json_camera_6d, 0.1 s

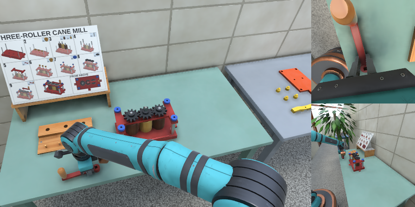R -272 270 914, -4 70 72, -35 -68 64, 17. Camera 869, 4 -69 -72
{"arm": {"position": [-0.272, 0.270, 0.914], "rotation": [-0.936, 0.227, -0.269, -0.350, -0.682, 0.642], "gripper": 0.017}}

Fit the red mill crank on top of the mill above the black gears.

{"arm": {"position": [-0.271, 0.265, 0.909], "rotation": [-0.928, 0.242, -0.283, -0.370, -0.677, 0.637], "gripper": 0.000}}
